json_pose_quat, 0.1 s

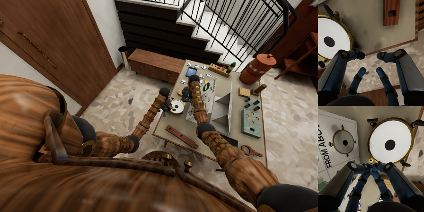R 748 -69 123, -1 0 -100, 75 66 -1, 6, tips 0 -13 177, 13 1 178, 1 13 178, -13 -1 178. L 568 118 120, 1 0 -100, -93 -36 -1, 54, tips 0 37 179, 37 0 178, 0 -37 179, -37 0 179. Base. Camera 102 20 1018, 48 15 -86, 29 -96 0
{"right": {"position": [0.748, -0.069, 0.123], "rotation": [0.005, -0.412, -0.911, 0.002], "gripper": 0.006, "thumb": [0.000, -0.013, 0.177], "index": [0.013, 0.001, 0.178], "middle": [0.001, 0.013, 0.178], "ring": [-0.013, -0.001, 0.178]}, "left": {"position": [0.568, 0.118, 0.120], "rotation": [0.002, -0.824, 0.567, -0.002], "gripper": 0.054, "thumb": [0.000, 0.037, 0.179], "index": [0.037, 0.000, 0.178], "middle": [0.000, -0.037, 0.179], "ring": [-0.037, 0.000, 0.179]}, "base": [0.000, 0.000, 0.000]}

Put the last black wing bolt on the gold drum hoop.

{"right": {"position": [0.750, -0.069, 0.107], "rotation": [-0.001, -0.392, -0.920, 0.003], "gripper": 0.000, "thumb": [0.004, 0.003, 0.167], "index": [-0.008, -0.011, 0.164], "middle": [-0.012, -0.008, 0.164], "ring": [0.005, 0.011, 0.166]}, "left": {"thumb": [0.000, 0.038, 0.178], "index": [0.038, 0.000, 0.178], "middle": [0.000, -0.037, 0.178]}}
